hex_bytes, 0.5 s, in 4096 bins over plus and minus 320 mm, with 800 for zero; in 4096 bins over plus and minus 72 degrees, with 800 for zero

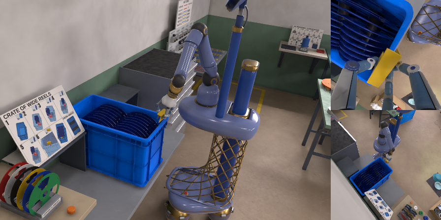R 68 861 1537, -27 96 10, 85 28 -43, 20, tips 0 -26 146, 5 13 141, -5 13 140. Base. Camera 1293, 5 47 88, 100 -10 0

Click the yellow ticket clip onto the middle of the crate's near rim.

7C88A68648087FD787D3C800800800800800800800800800800800800
